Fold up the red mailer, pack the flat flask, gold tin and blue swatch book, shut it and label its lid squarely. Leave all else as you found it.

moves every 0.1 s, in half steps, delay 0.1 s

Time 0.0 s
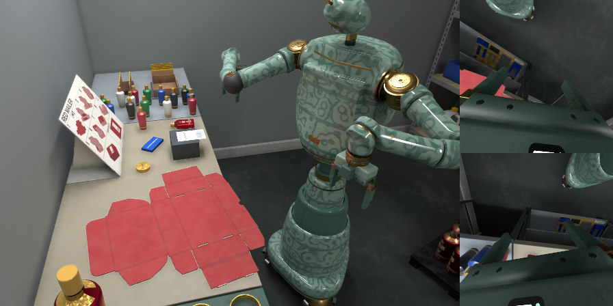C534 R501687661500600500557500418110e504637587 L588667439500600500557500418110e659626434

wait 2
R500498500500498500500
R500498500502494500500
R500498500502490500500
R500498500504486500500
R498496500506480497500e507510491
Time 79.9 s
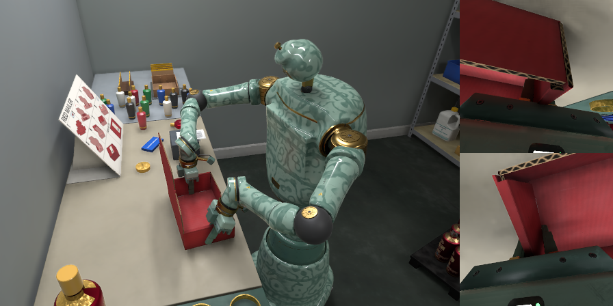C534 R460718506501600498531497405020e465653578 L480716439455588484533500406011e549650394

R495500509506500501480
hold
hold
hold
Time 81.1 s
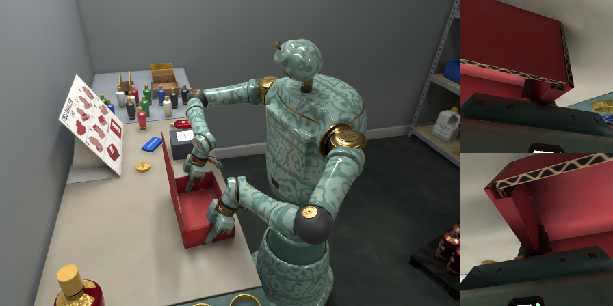C534 R456717507462592489529501404011e465655582 L480716439455588485532500405011e550650393

R499508492490498525500
R501520494
R503524494
hold
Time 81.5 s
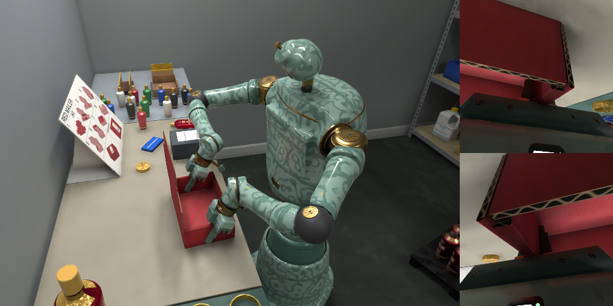C534 R455716507453588487528501404011e466656582 L480716439455588485532500405011e550650393

hold
R504526496496496504510
R504528496496496504507
R504528496
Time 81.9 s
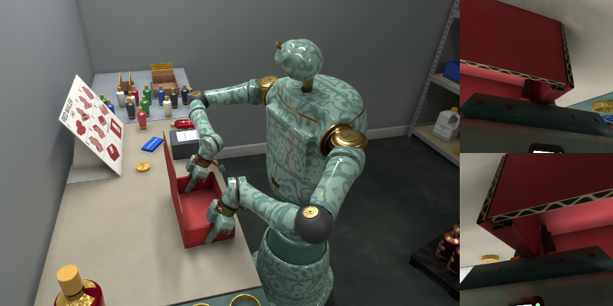C534 R456717506454588486530500404018e466656583 L480716439455588485532500405011e550651393

hold
hold
hold
hold
R498510500501500508508 L499510494497494506515
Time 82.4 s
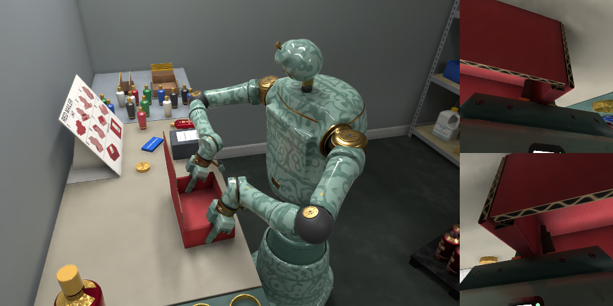C534 R456717506455588485530499405018e466656583 L480716439455588485532500405011e550651393

R498498500 L500496498
R494492499 L498492500
R496492498
L500496500
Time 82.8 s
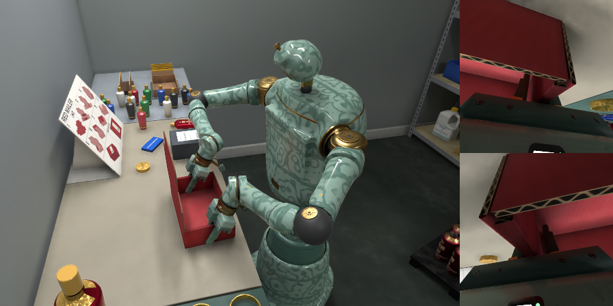C534 R456716506454588485531500405026e466656583 L480715439454587484534500406026e549650393

hold
hold
L500502500
hold
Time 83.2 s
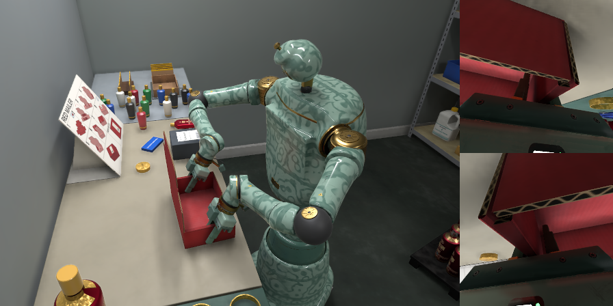C534 R456716506452587485530500405026e466656583 L480714439453586483534500406026e549650394

hold
L502500500
R502502502
L502502500
hold
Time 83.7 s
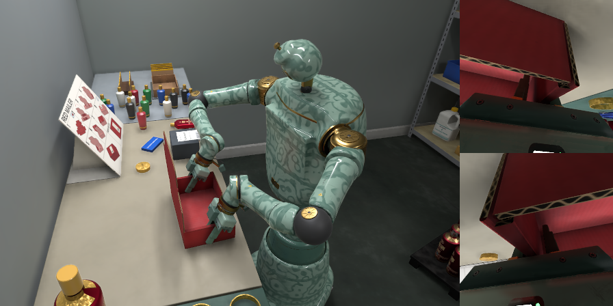C534 R456716506452587485530500405026e466656583 L480714439453586483534500406026e549650394

hold
hold
R507478505505502486500 L504476502505502486500
R515454509509502471500 L506454501509504469500
R519438508513502463500 L506440503512506461500
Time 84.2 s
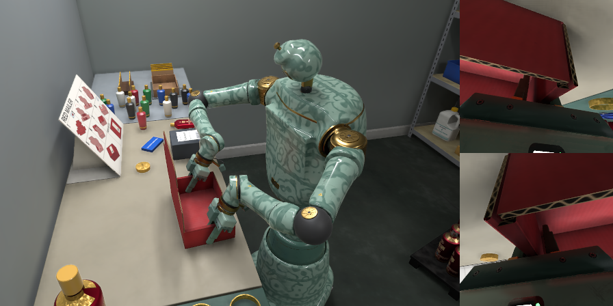C534 R456713507458590487530500404026e465652583 L480711439458590485533500406026e548646394

R519440508512502461500 L506440503512506461500
R519442506512504461500 L506440503511504463500
R519446506511504465500 L508446503511504465500
R512462503508502477500 L506464503508504477500
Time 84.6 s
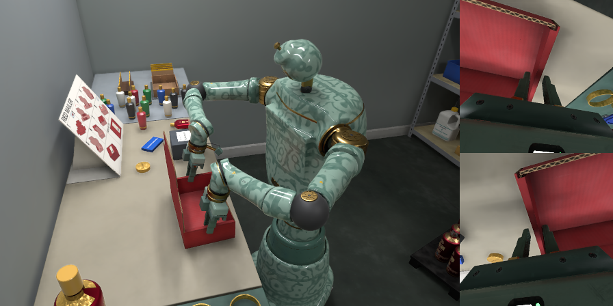C534 R460701508483598495528500404026e464642581 L482699440483598494530499405026e544636396

R506480501505500488500 L502482502505502488500
R504494502 L502494502
hold
hold
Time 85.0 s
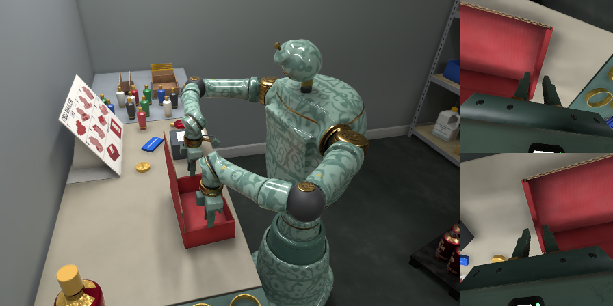C534 R462697508491600498528501404026e464639581 L482696440492600498529500404026e543634397

hold
R500504500502500496474 L500506500502500496474
R500510500503500490500 L500512502503500492500
R500514500503500488500 L502514502503500488500
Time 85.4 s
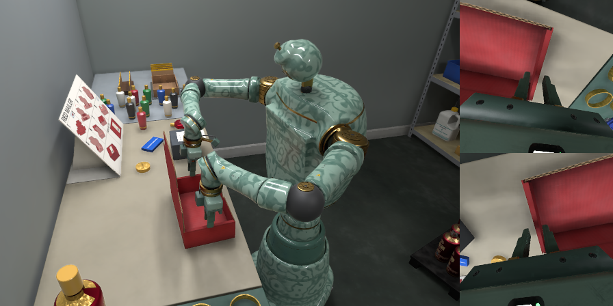C534 R462698508495600499528501404026e463640580 L482697440494600499529501404000e542635397

R502514500503500490500 L502514502503500488500
R502516500501500494500 L502516502
R502520500 L502522500
R502526500 L502526500
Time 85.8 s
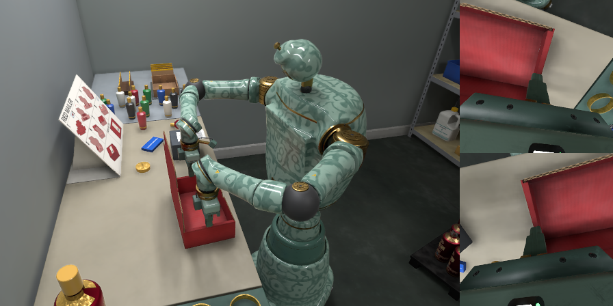C534 R462700508500600500528500404000e463642579 L482699441499600500529501404000e541636399

R502534500 L502534500
R502536502 L502536498
L502534498
hold
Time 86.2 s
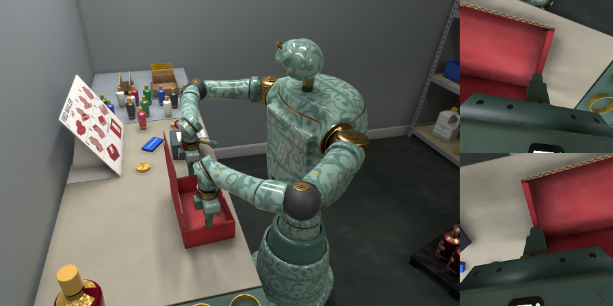C534 R462700508499600499528500404000e463642579 L482699441498600500529501404000e540636399

hold
R501494508502500498540 L501492494502502498500
R500456520502500498540 L503452486504504500500
R495448553500502500540e509470553 L501432464513510507500
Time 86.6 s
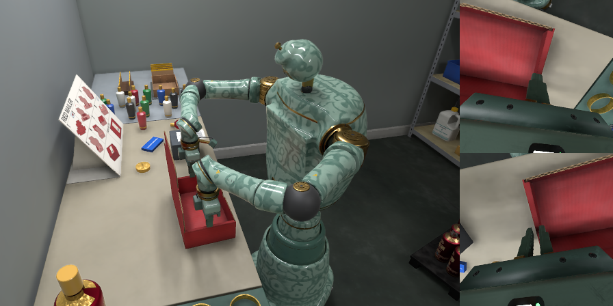C534 R461698509500600500528500404040e463639581 L482696439500600501528502404000e542634398

R498460589500504500540e518484585 L507434445521518510500
R498486607500504500533 L510454435525522512500
R488498610 L506466429525522514500
R484502612502502500500 L503468427527522514500
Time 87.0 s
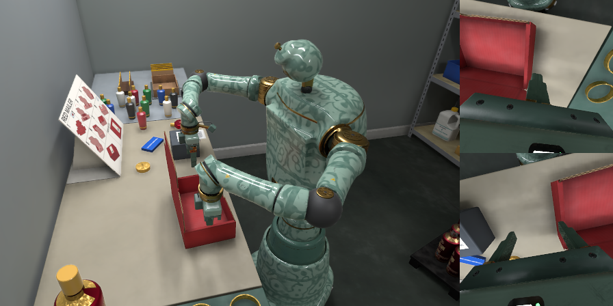C534 R460693529500600500526500403086e468638600 L484685427492598518513519403000e555635390

R484500612502504500500 L506468429527524512500
R484498612 L508466431525524512500
R482500610502504500500 L508470435523522512500
R482500608 L504482457515512509500
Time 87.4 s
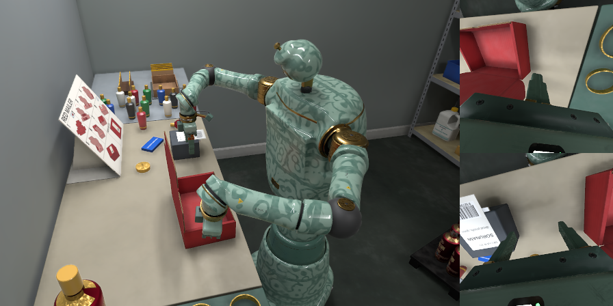C534 R456692552500600500523500403086e479639620 L485678413488592538494538408000e563638386

R482500608502504498500
R482502610
R482502612500504500500
R482500608
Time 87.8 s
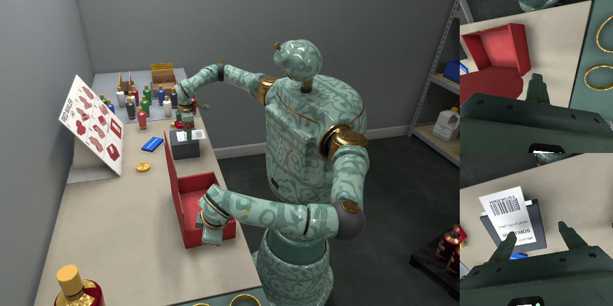C534 R452693575500600500521500402086e493639633 L485678411487591541492540409000e564638386

R482500606502504500500
R482500606
R482500608502504500500
R482502608
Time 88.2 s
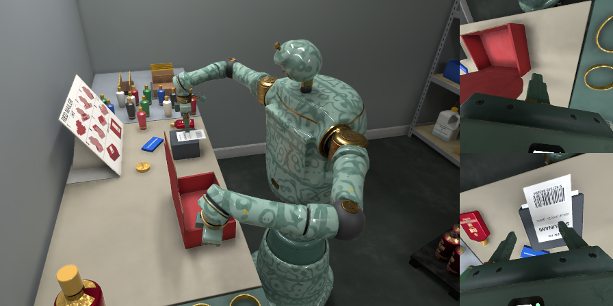C534 R449692597500600500519500402086e505639641 L485678411487591540492540409000e564638386

R482506610500504500500
R484512606
R483522604502504500500
R483530602
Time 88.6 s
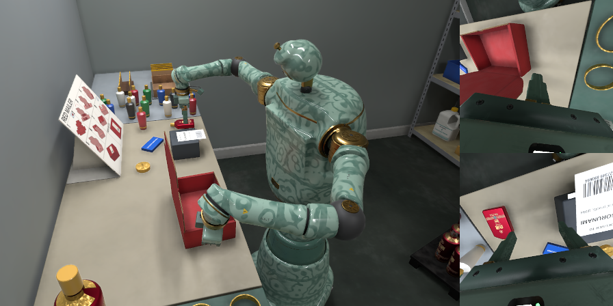C534 R445695619501600500517500401086e512638644 L485678411487591540492540409000e564638386

R481536600502504502500
R482536594500504502500
R484534588
R491524559
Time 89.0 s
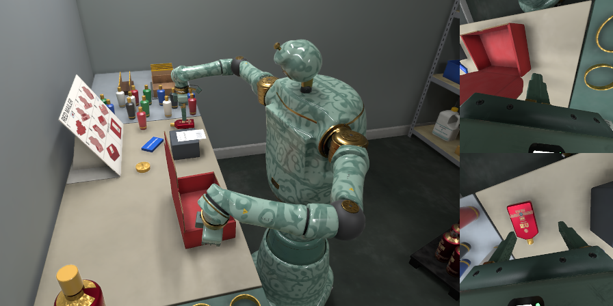C534 R442702639500600500515500401086e512639645 L485678411487591540492540409000e564638386

R494512527
hold
R500500500
hold
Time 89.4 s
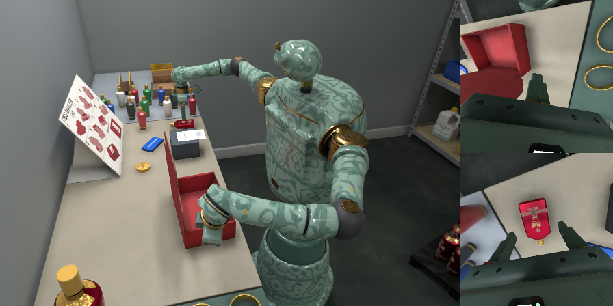C534 R441704643500600500515500401086e512639644 L485678411487591540492540409000e564638386

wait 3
L502498498
hold
L500498500
R502498498
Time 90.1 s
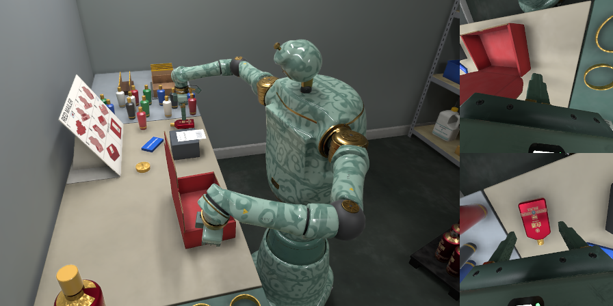C534 R441704643500600501514501401086e512639644 L485678411487591540492540409000e564638386

hold
R500506500500500500504
R498536502 L502498500
R496568504500502500500
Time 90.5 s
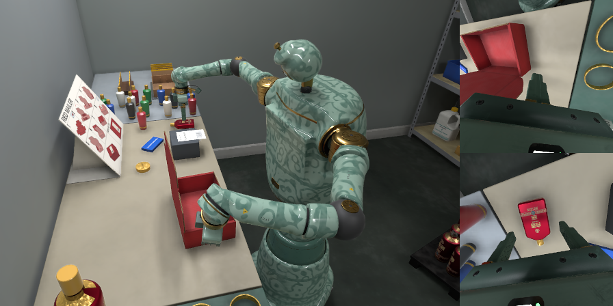C534 R441707643500600501514501401090e511639644 L485678410487591540492540409000e564638386

R496572504
R500558502
R502534500
R502516500
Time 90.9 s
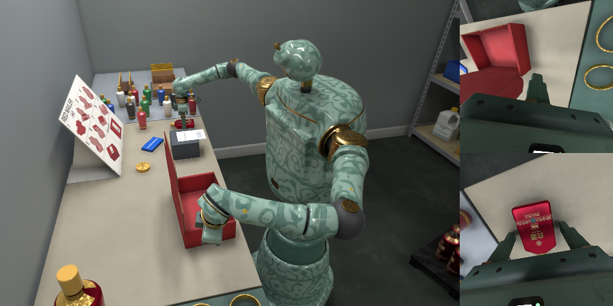C534 R440719644500600501514501401090e508641643 L485678411487591540492540408000e564638386

R500504500
hold
hold
R500500500500500500496
hold
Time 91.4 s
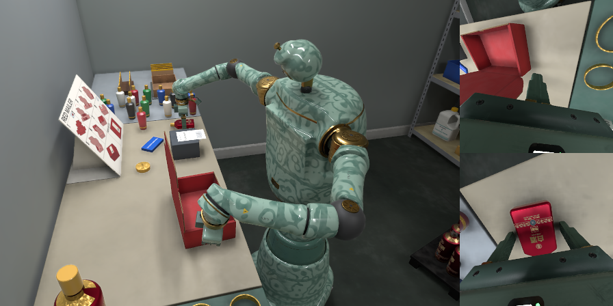C534 R440719644500600501514501401088e508641643 L485678410487591540492540409000e564638386

R500500500500500500496
R500500500500500500496
R500500500500500500496
R500500500500500500496
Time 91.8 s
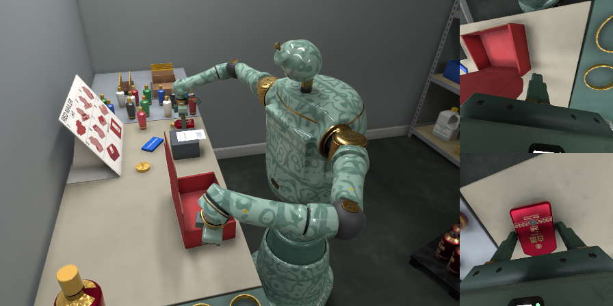C534 R440719643500600500514500401080e508641643 L485678410487591540492540409000e564638386

R500500500500500500496
R500500500500500500496
R502500500500500500496
R502500500500500500496
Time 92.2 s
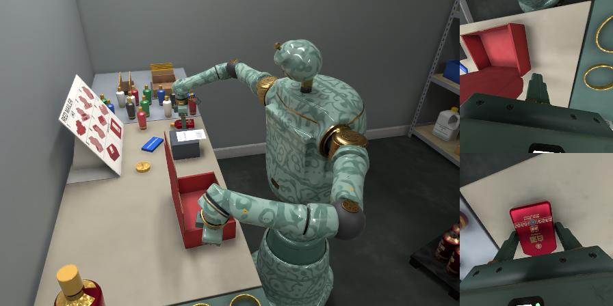C534 R440719643500600500514500401070e508641642 L485678410487591540492540409000e564638386

R502500502500500500496
R500500502500500500496
R500500502500500500496
R500500500500500500496
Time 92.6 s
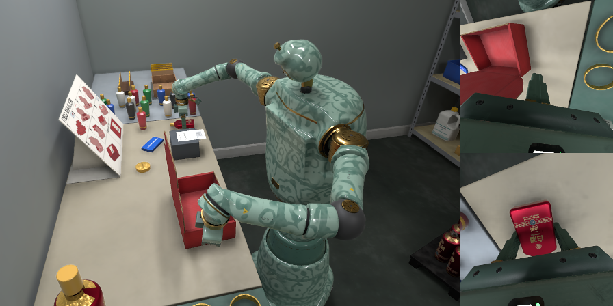C534 R440719644500600500514500401065e508641642 L485678410487591540492540409000e564638386

hold
R502500500500500500496
R502474500
R500430500
R503400488500500500505
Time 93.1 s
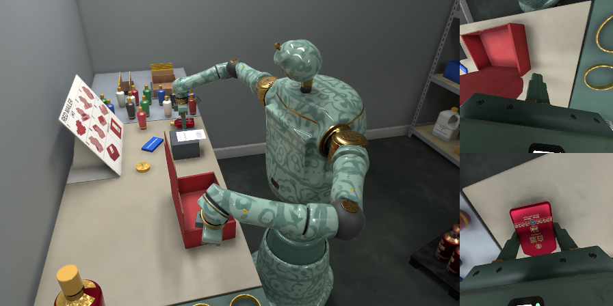C534 R440713644500600500514500401065e509640643 L485678411488591540492540408000e564638386

R509398463
R512420435502498500500
R516446410
R518464394500498500500
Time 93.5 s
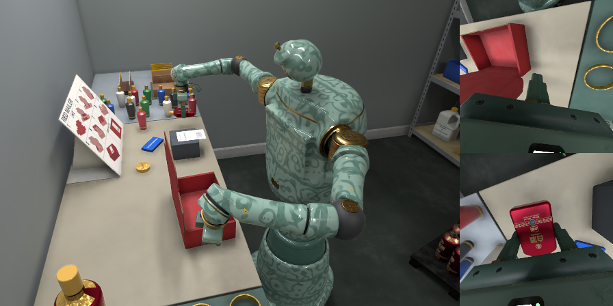C534 R442697631500600501515501401065e513638645 L485678410487591540492540408000e564638386

R520472388498498500500
R522480386498496498500
R522488384
R521494382
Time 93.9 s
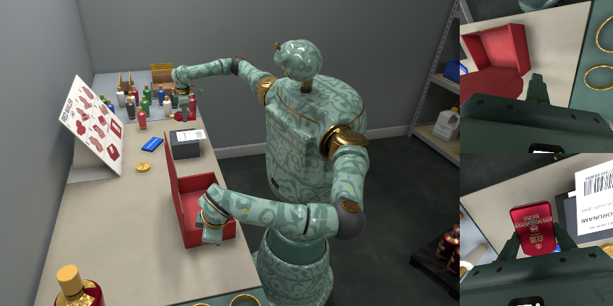C534 R446693609500600501517501401065e509638643 L485678411488591540492540408000e564638386

R522496384498498500500
R522498386498496500500
R522498386
R520498386500498500500e436506460
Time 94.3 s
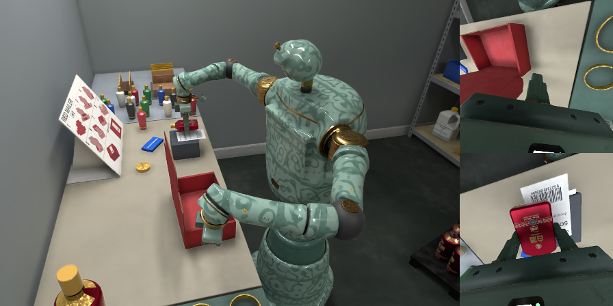C534 R451692585500600501518501402065e498641637 L485678411487591540492540408000e564638386

R520498386500498500500e431504448
R520498386500496500500
R522500388
R522498388498498500500
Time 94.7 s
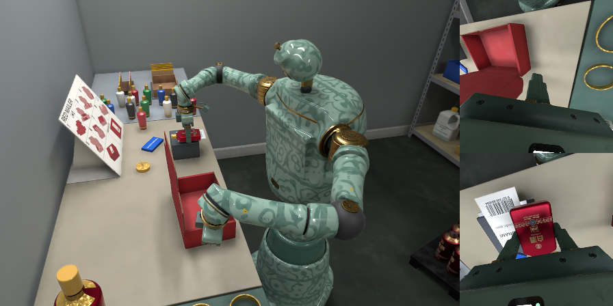C534 R455692561500600501520501402065e484642625 L485678410487591540492540408000e564638386

R520498388498498500500
R522498386498496500500
R520498388
R522498388
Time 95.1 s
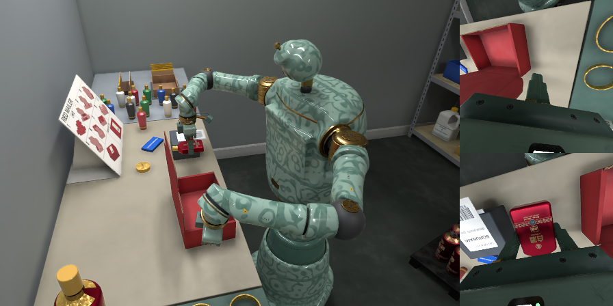C534 R459692537500600501522501402065e471642607 L485678410488591540492540408000e564638386

R522498390498498502500
R524498389498496502500
R528498387
R528498387498498500500e482500389
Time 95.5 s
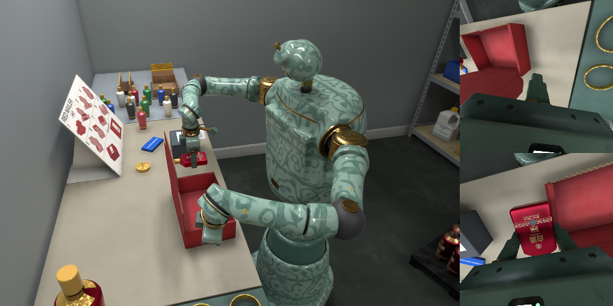C534 R464692514500600501523501403065e464640584 L485678410488591540492540408000e564638386

R526498389498498500500e490504390
R526500389498496500500e498502392
R526498389e508498387
R526498389e516500390
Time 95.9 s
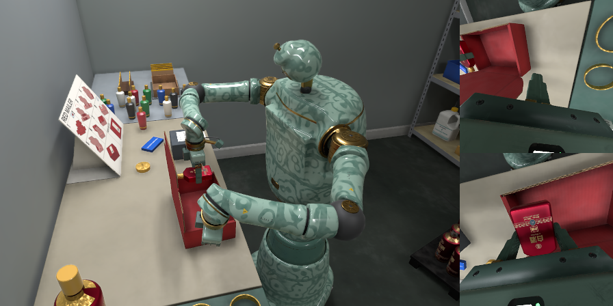C534 R469692490500600501525501403065e464640561 L485678410488591540492540408000e564638386

R526498389498498500500e524502391
R526500387498496500500e532502391
R526500387e542502390
R522520406498498502500e542518410
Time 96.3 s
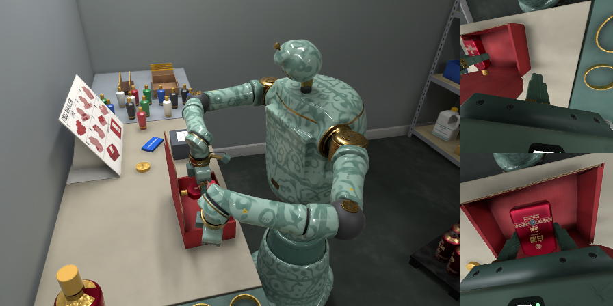C534 R475692467501600501527501404065e471640538 L485678410488591540492540408000e564638386

R514556434
R505588465
R499600486
R498590498
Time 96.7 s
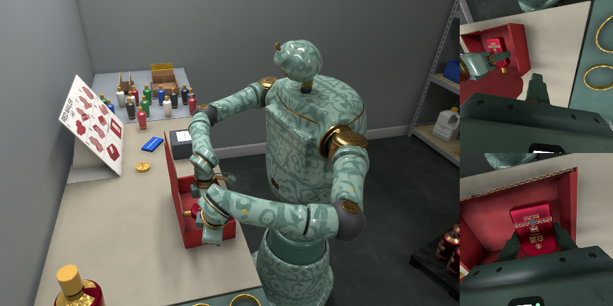C534 R477708458500600501527501404065e477650528 L485678410488591540492540408000e564638386

R498568502
R498542502
R498522502
hold
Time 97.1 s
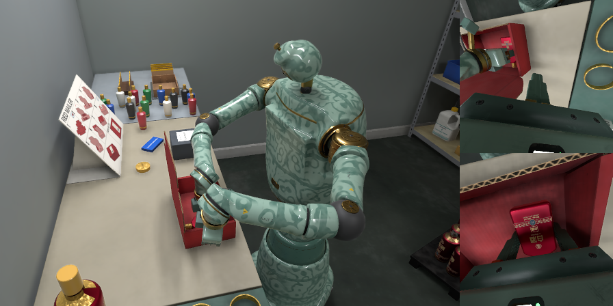C534 R477718458500600501527501404065e478656529 L485678410487591540492540409000e564638386

hold
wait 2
R500500500
R500500500500500500510
hold
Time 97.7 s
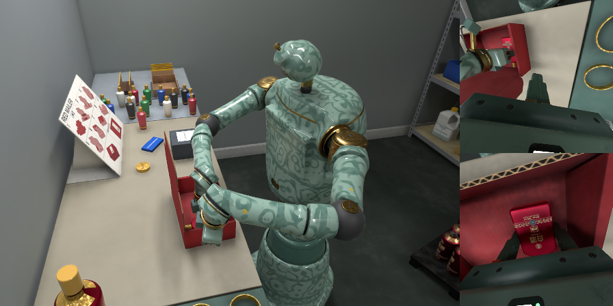C534 R477719458500600501527501404073e478657529 L485678410487591540492540409000e564638386

hold
hold
R502474502
R502430502
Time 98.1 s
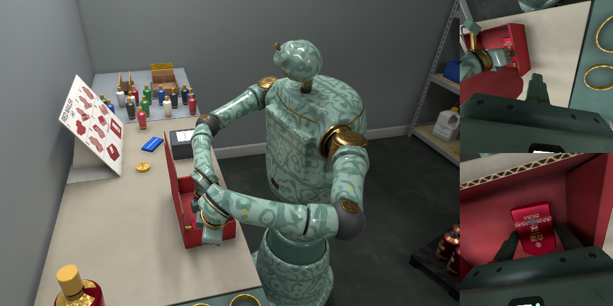C534 R477717458500600501527501404075e478656529 L485678410488591540492540409000e564638386

R500396504
R501386506
R495408529500496500500
R482440564500488500500
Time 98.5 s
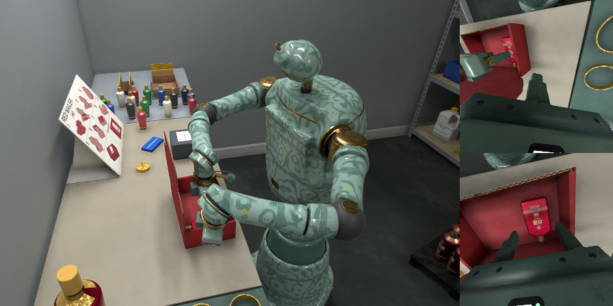C534 R477696460499600500528500404075e474643531 L485678410487591540492540409000e564638386

R473472597502484498500
R470490611502482498500e459504602
R470500613502482500500e466514610
R472502613502482500500e474514611
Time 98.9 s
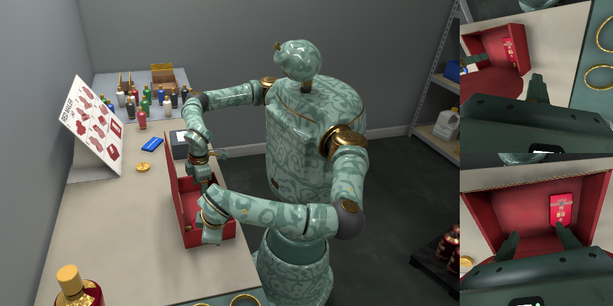C534 R471692480499600500540500408075e466642551 L485678411487591540492540409000e564638386

R470502613502482498500
R470502615502482498500
R470502615502482500500
R470502613502482500500
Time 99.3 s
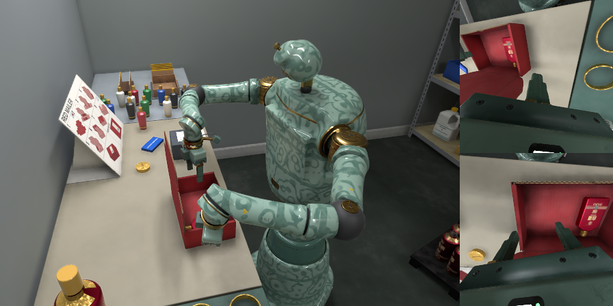C534 R464692503499600500551500414075e463644575 L485678410487591540492540409000e564638386

R470502611502482500500e516514605
R470502613502482500500e524516604
R470502613502482500500e531514602
R470502615502482498500
